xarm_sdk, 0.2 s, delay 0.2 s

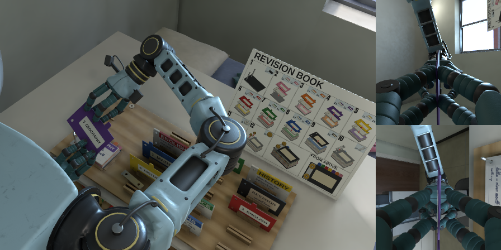R 375 56 214, -66 41 -63, 68 -4 -74, 17, tips 19 -16 131, 19 17 131, -19 17 131, -19 -16 131. L 306 37 153, 66 -41 63, 68 -4 -73, 0, tips 18 4 130, 19 -7 131, -19 -6 131, -19 5 130. Base. Camera -67 -373 897, 60 24 -77, 47 -88 9
right.set_servo_cartesian([375.3, 55.6, 214.1, -130.5, -14.4, 70.4])
right.set_gripper_position(128)
right.move_thumb(18.9, -16.4, 130.9)
right.move_index(18.6, 16.6, 130.5)
right.move_middle(-18.6, 16.7, 131.0)
right.move_ring(-18.6, -16.4, 130.9)
left.set_servo_cartesian([305.9, 36.6, 152.7, -49.4, 14.5, -109.8])
left.set_gripper_position(0)
left.move_thumb(18.4, 4.1, 130.3)
left.move_index(18.6, -7.3, 130.9)
left.move_middle(-18.6, -6.5, 130.5)
left.move_ring(-18.6, 5.1, 129.9)
base.move(0.0, 0.0, 0.0)

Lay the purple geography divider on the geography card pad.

right.set_servo_cartesian([415.5, -23.5, 217.3, -138.9, -13.3, 73.6])
right.set_gripper_position(130)
right.move_thumb(18.9, -16.6, 130.6)
right.move_index(18.6, 17.6, 130.6)
right.move_middle(-18.6, 16.8, 131.0)
right.move_ring(-18.6, -17.0, 130.9)
left.set_servo_cartesian([316.0, 41.9, 143.0, -58.2, 10.4, -107.3])
left.move_thumb(18.4, -17.9, 116.1)
left.move_index(18.6, 26.1, 106.4)
left.move_middle(-18.6, 25.9, 107.0)
left.move_ring(-18.6, -24.9, 107.1)
base.move(-0.1, 0.0, 0.0)
